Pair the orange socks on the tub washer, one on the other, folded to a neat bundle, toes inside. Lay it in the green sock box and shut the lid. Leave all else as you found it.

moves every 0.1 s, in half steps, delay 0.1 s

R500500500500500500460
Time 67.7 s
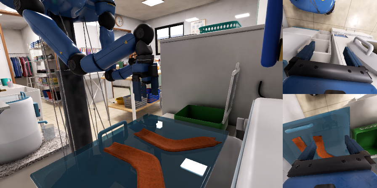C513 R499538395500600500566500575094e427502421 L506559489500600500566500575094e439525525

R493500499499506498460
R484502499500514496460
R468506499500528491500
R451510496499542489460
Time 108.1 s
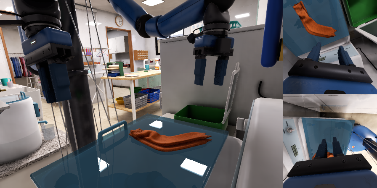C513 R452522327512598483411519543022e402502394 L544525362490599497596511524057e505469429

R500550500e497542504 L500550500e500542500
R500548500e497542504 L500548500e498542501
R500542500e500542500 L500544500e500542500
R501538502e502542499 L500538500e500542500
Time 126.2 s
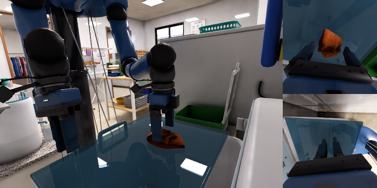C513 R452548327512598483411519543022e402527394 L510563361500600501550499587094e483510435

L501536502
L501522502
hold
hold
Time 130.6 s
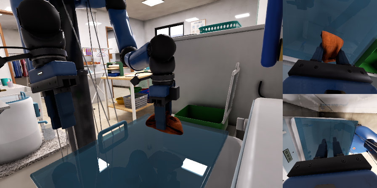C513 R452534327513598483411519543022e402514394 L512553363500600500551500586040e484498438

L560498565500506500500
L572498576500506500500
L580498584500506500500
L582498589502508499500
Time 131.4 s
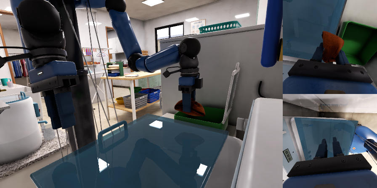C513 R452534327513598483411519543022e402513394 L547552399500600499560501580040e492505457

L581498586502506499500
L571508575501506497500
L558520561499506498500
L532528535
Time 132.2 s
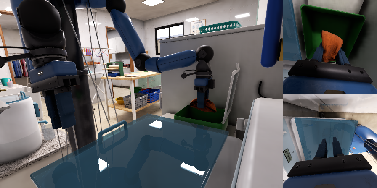C513 R452534327512598483411519543022e402513394 L564558417500600500564500577040e498504463

hold
hold
L500500500
L500502500
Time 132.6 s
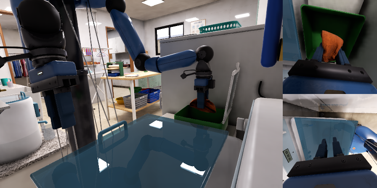C513 R452534327512598483411519543022e402513394 L564558417500600500564500577040e498504463

L500512500
L500526500
L500544500
L500560500
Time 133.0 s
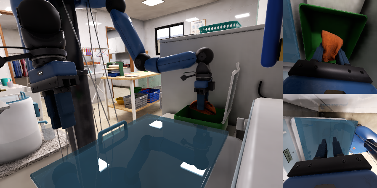C513 R452534327513598483411519543022e402513394 L564563417500600500564500577040e498504463

L500566500
L500562500
L498552501
L498542501
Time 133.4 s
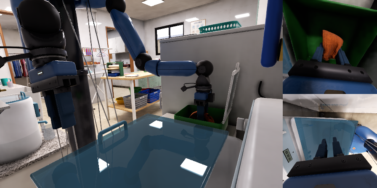C513 R452534327512598483411519543022e402513394 L564577417500600500564500577040e499504462

L500532500
L500526500
L500514500
L500504500
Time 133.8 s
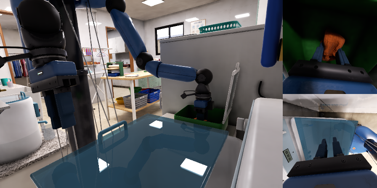C513 R452534327513598483411519543022e402513394 L564584417500600500564500577040e500503461

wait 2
L498502501500500500540
L498502501500500500540
L500500500500500500540
L500500500500500500540
L500502500500500500540
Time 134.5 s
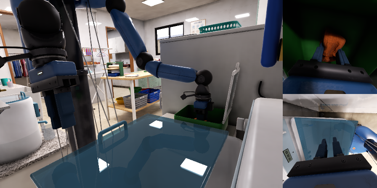C513 R452534327513598483411519543022e402513394 L564584417500600500564500577044e500503461

L500500500500500500535
hold
hold
hold
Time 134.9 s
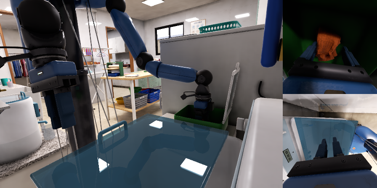C513 R452534327512598483411519543022e402513394 L564584417500600500564500577086e500503461

hold
hold
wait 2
L500490500
L500474500
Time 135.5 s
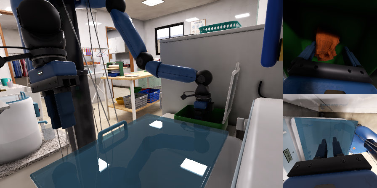C513 R452534327512598483411519543022e402513394 L564583417500600500564500577086e500503461

L500450500
L500426500
L500410500499494498500
L500400500496486497500
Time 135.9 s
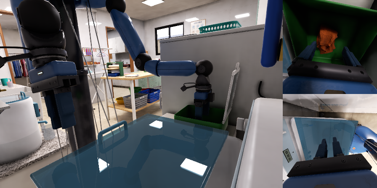C513 R452534327512598483411519543022e402513394 L564568417501600499563500578086e498505463

L501396497491468495500
L505398496484450494500
L506398495480436492500
L510400493480428490500
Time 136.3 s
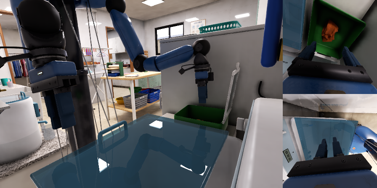C513 R452534327512598483411519543022e402513394 L565545416508599490533506594086e495506465

L513402489477428493500
L519402484475430494500
L526404481477432498500
L531408476478436500500
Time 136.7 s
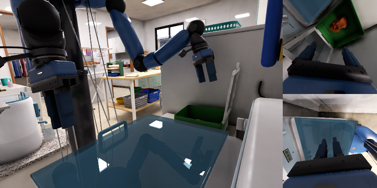C513 R452534327513598483411519543022e402513394 L569521413522596480476525594086e498505464

L535412472477442502500
L536414469477446502500
L535420472479450503500
L530430475481454502500
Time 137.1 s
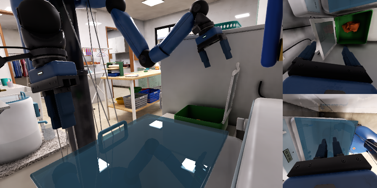C513 R452534327512598483411519543022e402513394 L577503406529592475441538571086e507498457

L524446480485464501500
L515462486489476501500
L507478492494488501500
hold
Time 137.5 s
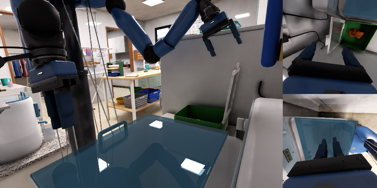C513 R452534327512598483411519543022e402513394 L580496404533591474431542558086e511494454

L500500500
L500500500500500500500
L500500500500500500460
L506506495500500500460
L518516487501500502460
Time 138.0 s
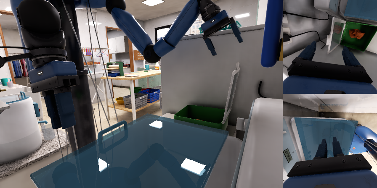C513 R452534327513598483411519543022e402513394 L581497403533591474430542558081e511494454

L527528478
L535538470501500502470
L530546475
L517552485
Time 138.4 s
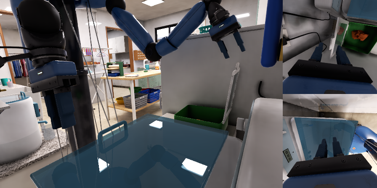C513 R452534327512598483411519543022e402513394 L588506397531592474430540559043e513492452

L498552501499500498500
L483546515498500496500
L464530531495500494500
L445514546493500490500
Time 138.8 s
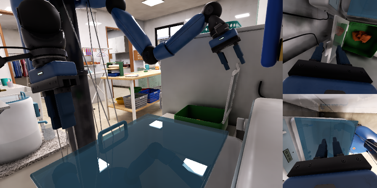C513 R452534327512598483411519543022e402513394 L583515402534590472431544557044e506498457

L434510556493500490500
L432516557491500491500
L434524556491500491500
L437532554491500491500
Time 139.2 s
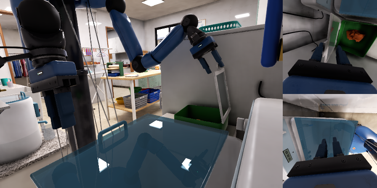C513 R452534327513598483411519543022e402513394 L570518412540585467434552555043e489509470

L440540551493500490500
L443546547493500490500
L446554544490500489500
L450560539490500489500
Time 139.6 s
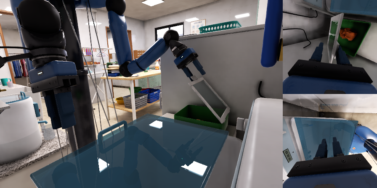C513 R452534327512598483411519543022e402513394 L557528423547579461439561551043e468514484

L455566537493500490500
L461568534493500490500
L468568526491500491500
L476560520492500493500
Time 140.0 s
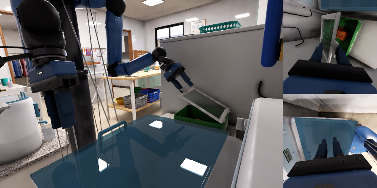C513 R452534327513598483411519543022e402513394 L548543430553573457444568547043e449512495

L483552515495500494500
L487548511495500494500
L488548508495500494500
L490546507495500494500
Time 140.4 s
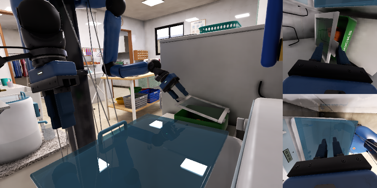C513 R452534327513598483411519543022e402513394 L545554433556568454447573544043e442510499

L494544505497500495500
L497540504498500496500
L499536503
L500532500497500499500
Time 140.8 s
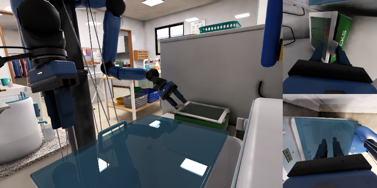C513 R452534327513598483411519543022e402513394 L544564433558566452450575542043e441510499

L500528500
L500528500499500498500
L500528500
L500534500
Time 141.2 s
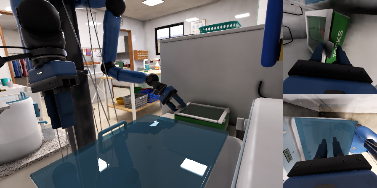C513 R452534327513598483411519543022e402513394 L544568433560563451451577541045e441510499

L500530500
L498526501
hold
L498524501505500506500
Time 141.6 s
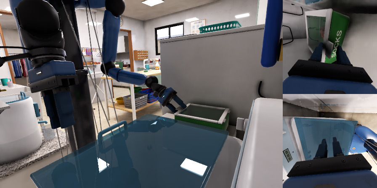C513 R451534327513598483411519543022e402513394 L544569433561561450453579539045e441510498

hold
L498524501506500508517
L498516501
L498500501
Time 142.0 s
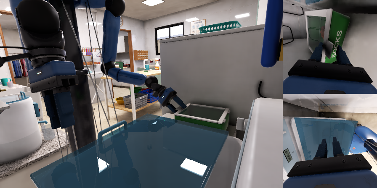C513 R452534327513598483411519543022e402514394 L544569433561562450452578540044e441510499

L492482506
L483462515
L470446516
L459436511
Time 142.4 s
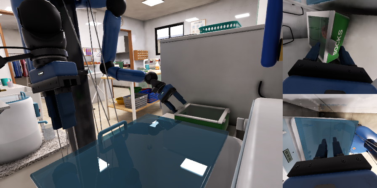C513 R452534327512598483411519543022e403514394 L541562435559564452450576541062e437509501

L457430494
L465426473
L476436463
L484454470
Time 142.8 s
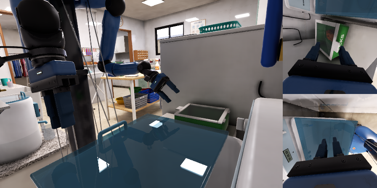C513 R452534327513598483411519543022e402513394 L533546431559565452450576541062e435506509

L491474482
hold
hold
L498500501
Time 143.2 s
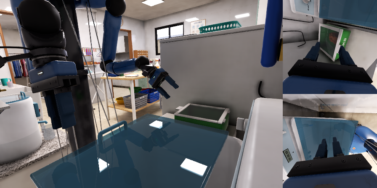C513 R452534327513598483411519543022e403513394 L532543429559565452450576541062e437507510

hold
hold
hold
hold
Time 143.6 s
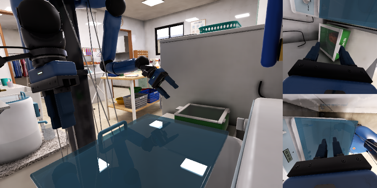C513 R452534327512598483411519543022e402513394 L532543429559565452450576541062e437506510

hold
hold
hold
hold
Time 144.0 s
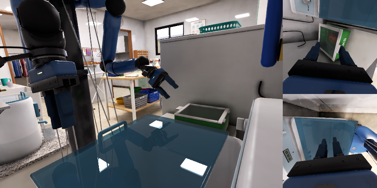C513 R452534327513598483411519543022e402513394 L532543429559565452450576541062e437506510

hold
hold
hold
hold
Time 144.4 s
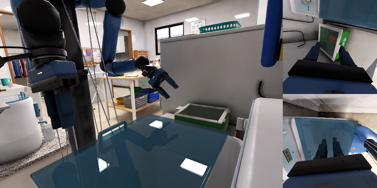C513 R452534327512598483411519543022e402513394 L532543429559565452450576541062e437506510

done
